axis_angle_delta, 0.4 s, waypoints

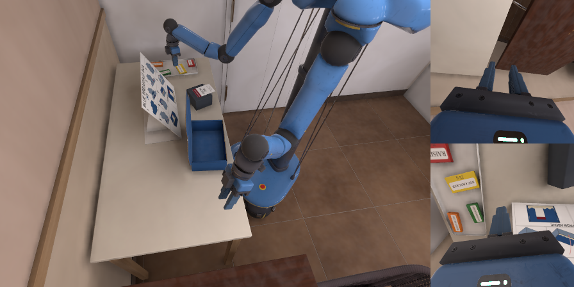R 451 -517 146, 0 0 -100, -4 100 0, 0. L 540 429 273, 41 19 -89, -1 98 21, 32. Base. Camera 703 693 1002, -24 -54 -80, -93 37 3

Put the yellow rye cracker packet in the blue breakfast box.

right position: 0.0 0.1 0.1; rotation: -0.95 -0.30 -0.02 0.1; gripper: 0.0
left position: 0.0 0.1 -0.1; rotation: -0.99 0.12 0.10 0.1
base: -0.2 -6.7 4.1
